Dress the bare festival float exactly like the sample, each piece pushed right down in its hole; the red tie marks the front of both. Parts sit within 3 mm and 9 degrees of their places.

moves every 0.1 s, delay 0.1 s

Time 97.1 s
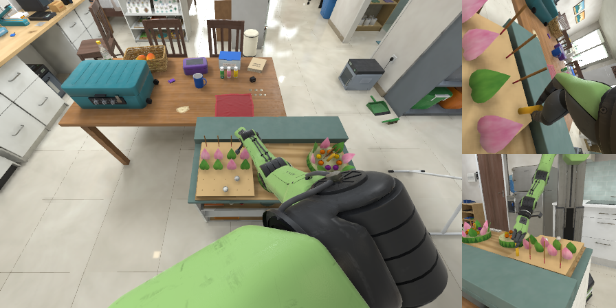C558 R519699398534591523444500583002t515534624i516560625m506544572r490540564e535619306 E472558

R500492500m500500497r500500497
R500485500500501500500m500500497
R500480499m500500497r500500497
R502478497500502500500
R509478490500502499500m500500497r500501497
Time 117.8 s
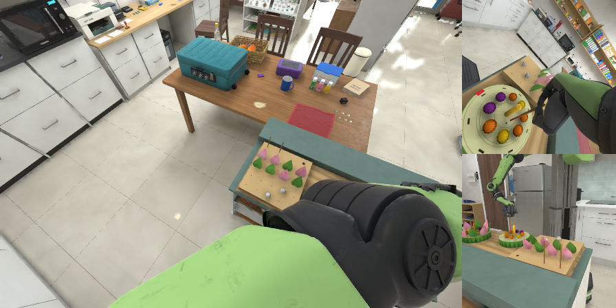C558 R626680307499597524411488544000t518537606i519554608m506544568r490541561e614580263 E472558

hold
R500500500500500500500
R500500499
R500501499500501500500
R500502499500502500500
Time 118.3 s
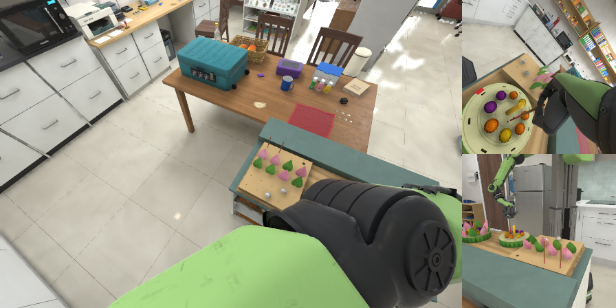C558 R627681307500597525412488546000t518537606i519554608m506544568r490541561e614581262 E472558

R500503499500503500500
R500504499
hold
R500501500500501500500
R500500500
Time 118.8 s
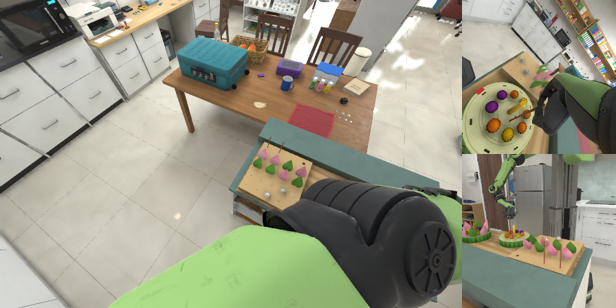C558 R627683306501597525414488549000t518537606i519554608m506544568r490541561e613582261 E472558

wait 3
R500501500500501500500
R500502501
R499502501500502500500
R499502501
R499503500500502500500
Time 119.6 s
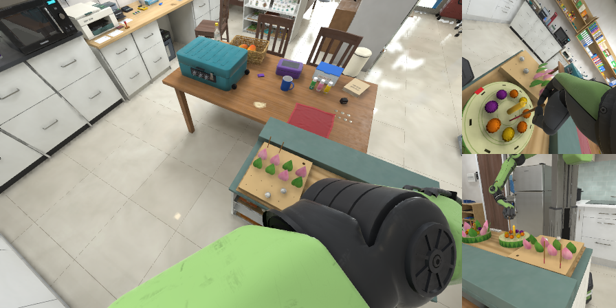C558 R627684307501597524415488551000t518537606i519554608m506544568r490541561e613583260 E472558

hold
hold
hold
R500501500501501500500
R500504499501502500500
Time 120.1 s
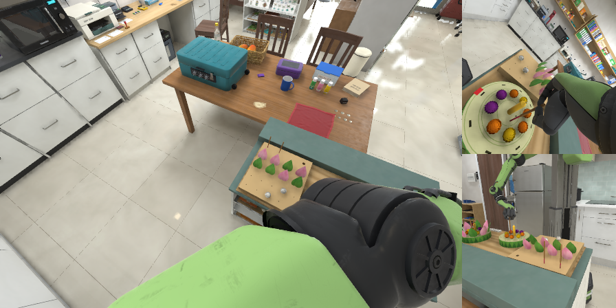C558 R627684307501597524416488552000t518537606i519554608m506544568r490541561e613584260 E472558

R500505499500504500500
R500506500500504500500
R500506500501504500500
R500506499501504500500
R500506499500504500500
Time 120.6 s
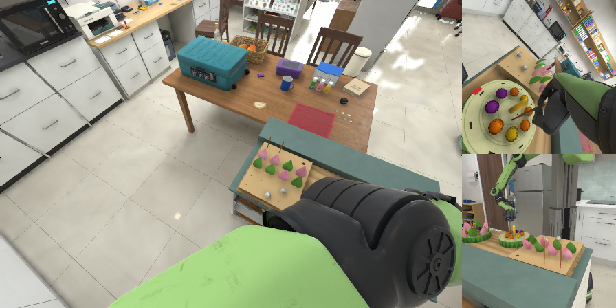C558 R627687306503597525419487557000t518537606i519554608m506544568r490541561e611587259 E472558

R499505500500504500500
R500505500500504500500
R500505500500503500500
R500504500500502500500
Rt500501500
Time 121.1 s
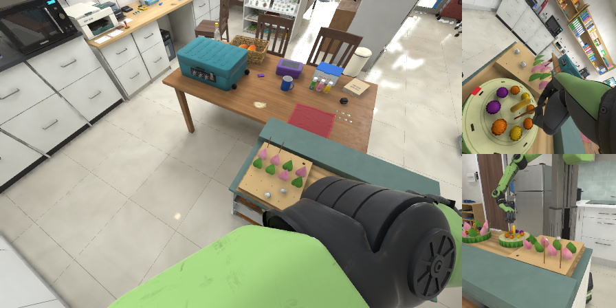C558 R627690306504597525423487562000t518537606i519554608m506544568r490541561e610589258 E472558

hold
hold
R500500500
Rt500501500i500499500
R500499500t500499500i500501500
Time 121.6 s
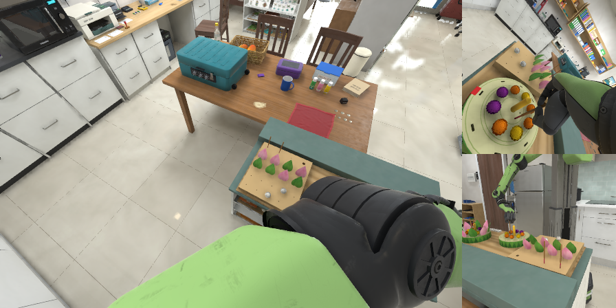C558 R627690306504597525423487563000t518537606i519554607m506544568r490541561e610590257 E472558

R500498500t500497500i500503500
R500492500498498502500t500495501i499504500
R499486500497496504500t500496500i499507500m500500502r500500502
R499481501497494504500m500500504r500499503
R497480504496493504500m500500505r500499504
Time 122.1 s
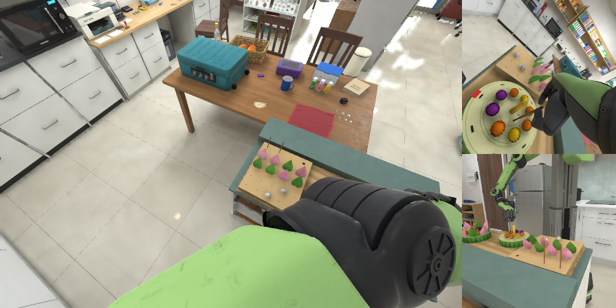C558 R627686306500597523422486560004t518532606i518560608m506544569r490541562e611587259 E472558

R491483514496492501500
R484488524497491497500m500500502r500500502
R476493535498491494500m500500501
R470497542499493492500m500500501r500500501
R468499546501497491500
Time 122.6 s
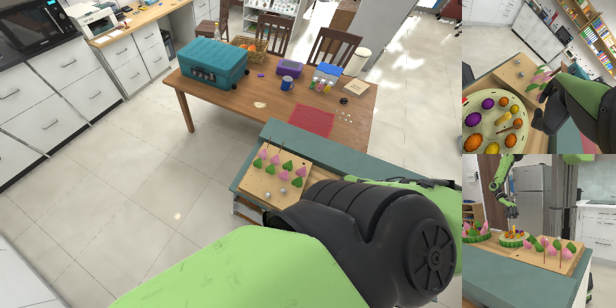C558 R619680317501598517413492549005t518532606i518562608m506543573r490540565e615577267 E472558

R469499546503500490500
R469500547505504490500
R469500546507509491500
R469500545509515492500
R471500544511521494500
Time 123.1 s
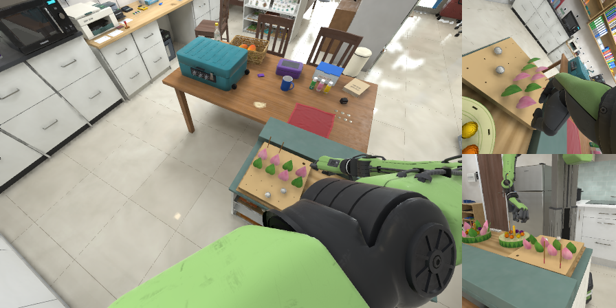C558 R604680341519595523417503555005t518532606i518562608m506543574r490540566e614573278 E472558

R473499542511526497500
R474499540511531500500
R473500541510535503500
R471501543508537506500
R470502546506537508500
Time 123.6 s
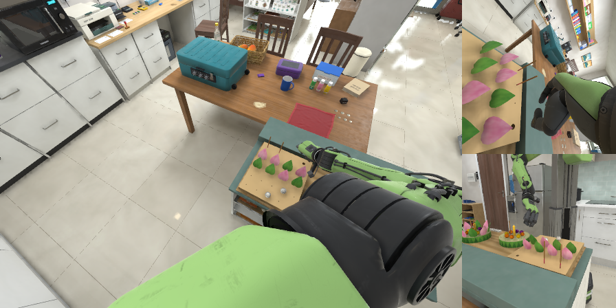C558 R591679363534591525456492589005t518532606i518562608m506543574r490540566e608589275 E472558

R469502548503536510500
R470504547501531512500
R473506542499525512500
R482509529499517510500
R489510517499510507500
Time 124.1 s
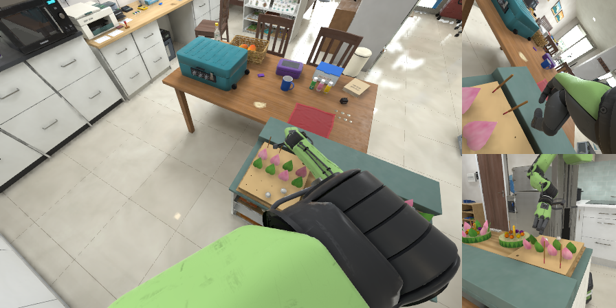C558 R576681384526596510510487599005t518532606i518562608m506543574r490540566e583614285 E472558

R496507507499505504500
hold
R501500500500500500500
hold
R500501500t500499500i500501500
R499505500500498500500
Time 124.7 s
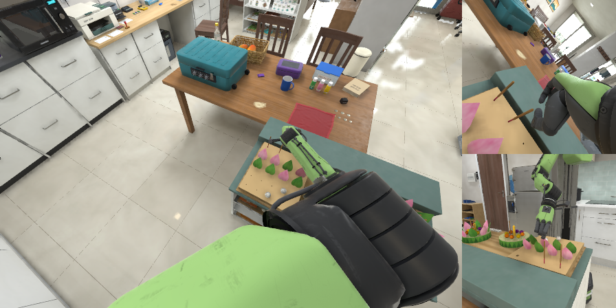C558 R574684387522597507517489598005t518532606i518562608m506543574r490540566e575616291 E472558

R499510500500497500500
R500514501500497500500
R500515501500496500500
R500514500500496500500
R500512499500497500500
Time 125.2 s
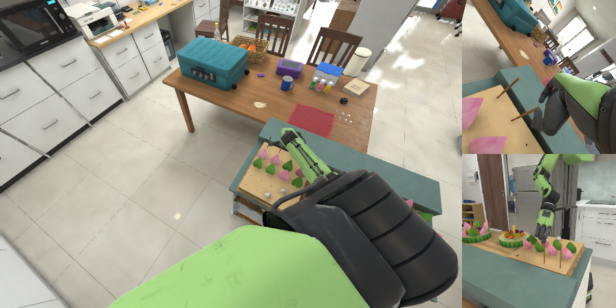C558 R574689387522597508513489599007t518531606i518563608m506543574r490540566e573618292 E472558

R500507500
hold
hold
hold
Rt500505500i500495500
hold
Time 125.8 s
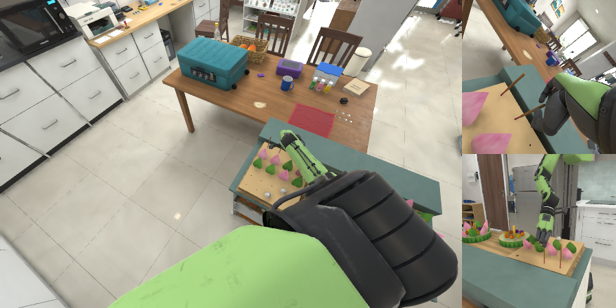C558 R574693387522597509510489599006t518531606i518563608m506543574r490540566e571618292 E472558

Ri500495500
Ri500497500
hold
Rt500501500
Rt500499499i500498499
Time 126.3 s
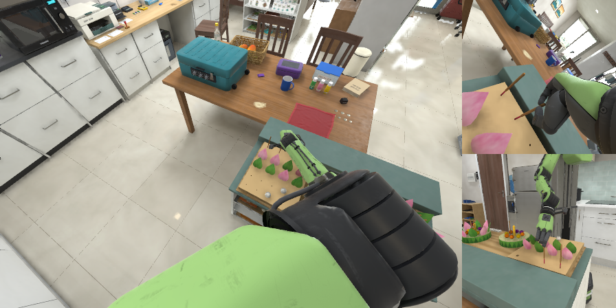C558 R574693387522597509510489599000t518537606i518557608m507543574r490540566e571618292 E472558

Rt500500499i501497499m500500498r500500498
Rt500499500i500499500m499500500r500500501
Rt500502500i500498500m500500499r500500499
Rm500500498r500501498
Ri500498499m500500497r500500497
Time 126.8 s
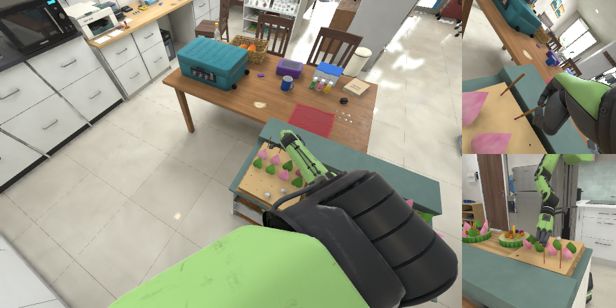C558 R574693387522597509510489599000t518537606i519555608m506543573r490540565e571618292 E472558

Rm500500497r500500497
Rt500502499r500500498
Rm500500498r500501498
R500499499
R500497500
R500494500500501500500
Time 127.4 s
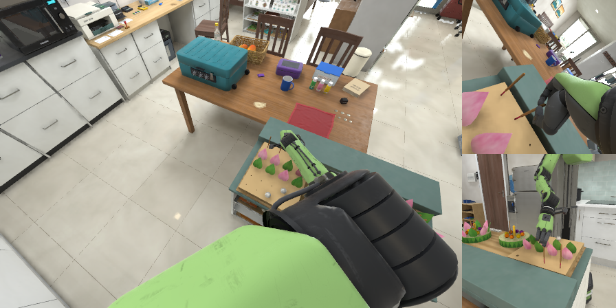C558 R574693387522597509510489599000t518537606i519555607m506543569r490541561e571618292 E472558

R500491500500502500500
R500493500500502500500
R499496500
hold
hold
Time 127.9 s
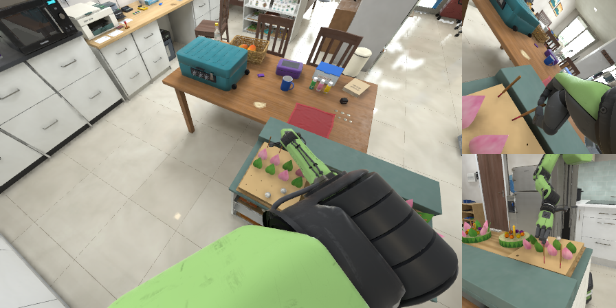C558 R574690387522597508512489599000t518537606i519555607m506543568r490541561e573618292 E472558

Ri500498499r500500499
R500496500500501500500
R500489500500503500500
R500483499500506501500
R498483498499509502500
R498485497497513502500
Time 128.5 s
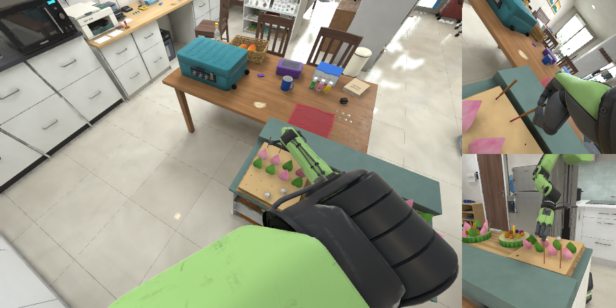C558 R574686387522597508517489598000t518537606i519554607m506543568r490541560e574617291 E472558

R497487495496516503500
R498488490496517503500
R499488484496518503500
R502487478496518502500
R504487472497518500500
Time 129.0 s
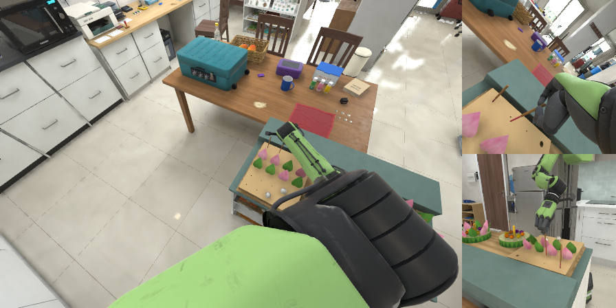C558 R573679382517598497543495590000t518537606i519554607m506543568r490541560e575616292 E472558

R505488467497517499500
R507489463498516498500
R509491461498514497500
R510492460499512496500
R511493460500510496500
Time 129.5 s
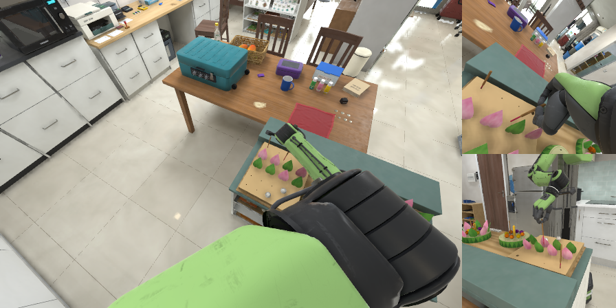C558 R576673365517598488567497574000t518537606i519554607m506543568r490541560e582615285 E472558

R513494461500508496500
R514497461500506496500
R515498461500504496500
R517499461500503496500
R518499463501501496500
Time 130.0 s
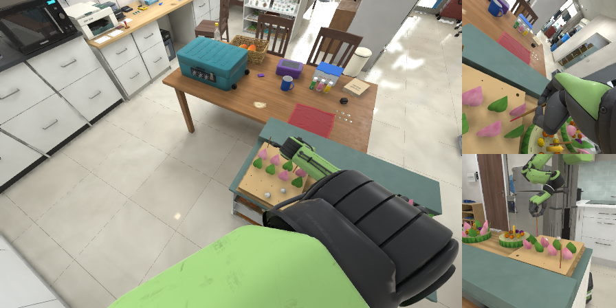C558 R583670345522597487576491564000t518537606i519554607m506543568r490541560e594609274 E472558

R520500464501499496500
R521502465500498497500
R524505467499496498500
R526506469499494499500
R529507471498493500500
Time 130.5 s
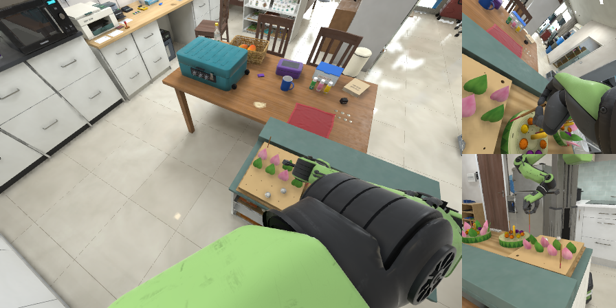C558 R594670326528595489574486566000t518537606i519554607m506543568r490541560e607594266 E472558

R531509474497492501500
R533511479497493502500
R535512483497495503500
R536514486499501504500
R536515487502507504500
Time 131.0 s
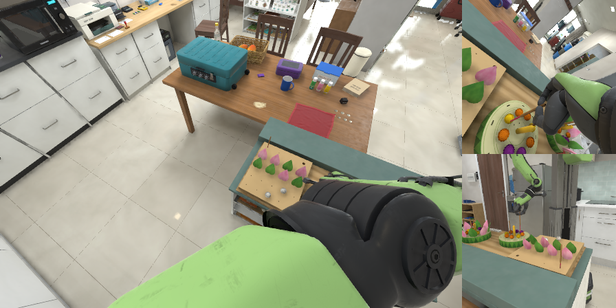C558 R609674315528595489566489574000t518537606i519554607m506543568r490541560e616574270 E472558

R532513489505511503500
R525510491506513502500
R515507494505510501500
hold
hold
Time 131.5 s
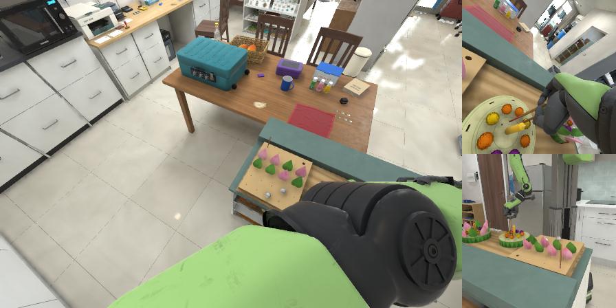C558 R625681310521597491578489562000t518537606i519554607m506543568r490541560e616574266 E472558

hold
hold
R500501500
R501503500500501500500
R501504500
